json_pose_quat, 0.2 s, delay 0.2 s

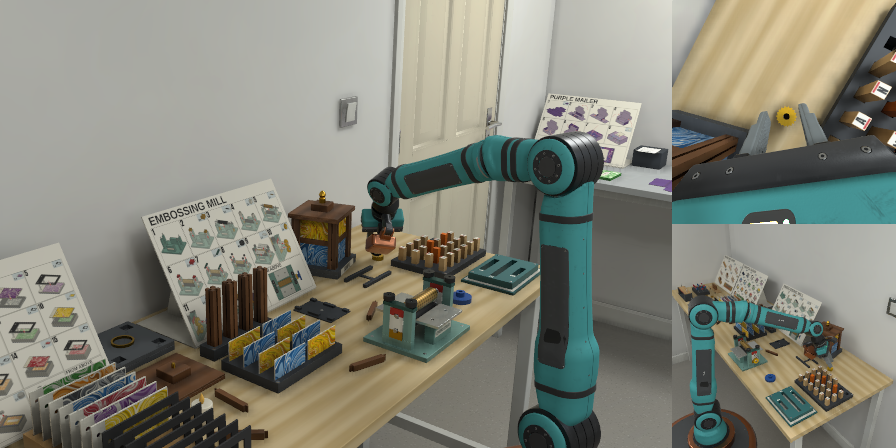R 635 -366 47, 24 -42 -88, -87 -49 0, 40. Base. Camera -58 1508 756, 38 -87 -31, -91 -41 2
{"arm": {"position": [0.635, -0.366, 0.047], "rotation": [0.125, 0.837, -0.487, 0.216], "gripper": 0.040}, "base": [0.000, 0.000, 0.000]}

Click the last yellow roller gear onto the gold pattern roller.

{"arm": {"position": [0.635, -0.365, 0.019]}}
